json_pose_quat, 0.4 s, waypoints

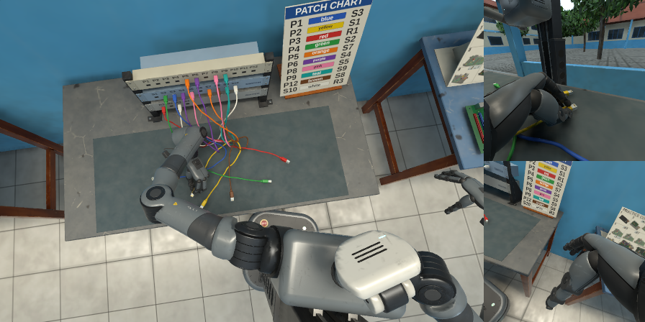R 309 -421 223, -7 29 -95, 98 18 -2, 96, tips 17 -13 122, 29 106 123, 6 107 125, -18 107 121. L 241 455 19, -64 13 -76, 49 83 -27, 5, tips 18 -36 123, 24 -56 125, 6 -58 124, -13 -41 57. Base. Camera 127 240 1196, 21 3 -98, 12 -99 0
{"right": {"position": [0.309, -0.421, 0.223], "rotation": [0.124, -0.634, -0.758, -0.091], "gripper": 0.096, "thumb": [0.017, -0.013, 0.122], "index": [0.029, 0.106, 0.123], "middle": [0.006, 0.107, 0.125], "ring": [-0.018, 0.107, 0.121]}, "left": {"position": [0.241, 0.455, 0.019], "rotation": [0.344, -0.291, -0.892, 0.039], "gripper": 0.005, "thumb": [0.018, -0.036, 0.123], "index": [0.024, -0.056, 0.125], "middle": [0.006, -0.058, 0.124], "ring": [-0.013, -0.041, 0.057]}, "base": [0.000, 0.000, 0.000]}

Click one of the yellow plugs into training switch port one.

{"right": {"position": [0.309, -0.420, 0.223], "rotation": [0.122, -0.634, -0.759, -0.091], "index": [0.029, 0.106, 0.124]}, "left": {"position": [0.238, 0.456, 0.019], "rotation": [0.343, -0.291, -0.892, 0.038], "gripper": 0.000, "thumb": [0.020, -0.053, 0.117], "index": [0.023, -0.045, 0.122], "middle": [0.006, -0.051, 0.121]}}
